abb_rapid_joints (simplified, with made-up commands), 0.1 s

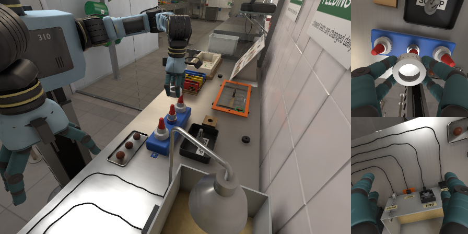R joints 104 34 -90 87 -79 98 144, 508 -141 244, 0 0 -100, 0 100 0, 112, tips 19 -66 131, 19 66 131, -19 66 131, -19 -66 131. L joints 109 69 -101 110 99 -94 155, 441 306 199, 0 1 -100, 40 -91 -1, 37, tips 19 26 130, 19 -27 131, -19 -28 131, -19 27 131. Torso joints 730. Camera 797 -175 515, -47 65 -60, 79 61 5
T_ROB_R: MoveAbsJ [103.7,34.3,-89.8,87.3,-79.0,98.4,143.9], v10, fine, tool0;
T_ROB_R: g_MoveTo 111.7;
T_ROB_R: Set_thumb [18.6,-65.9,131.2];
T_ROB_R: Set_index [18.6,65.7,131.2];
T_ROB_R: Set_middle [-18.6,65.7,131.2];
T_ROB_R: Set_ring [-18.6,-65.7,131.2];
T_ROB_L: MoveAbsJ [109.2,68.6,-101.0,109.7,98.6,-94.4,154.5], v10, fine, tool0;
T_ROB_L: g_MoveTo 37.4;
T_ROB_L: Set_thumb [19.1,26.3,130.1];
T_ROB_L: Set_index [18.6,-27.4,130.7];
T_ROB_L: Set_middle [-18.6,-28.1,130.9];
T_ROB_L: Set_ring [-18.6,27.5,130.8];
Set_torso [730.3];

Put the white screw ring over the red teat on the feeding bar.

T_ROB_R: MoveAbsJ [103.7,34.3,-89.8,87.4,-79.0,98.4,144.0], v10, fine, tool0;
T_ROB_L: MoveAbsJ [106.4,67.5,-102.0,110.9,97.1,-90.8,156.7], v150, fine, tool0;
T_ROB_L: g_MoveTo 23.0;
T_ROB_L: Set_thumb [18.6,13.4,126.4];
T_ROB_L: Set_index [18.6,-5.8,123.2];
T_ROB_L: Set_middle [-18.6,-5.1,123.9];
T_ROB_L: Set_ring [-18.6,4.6,123.2];
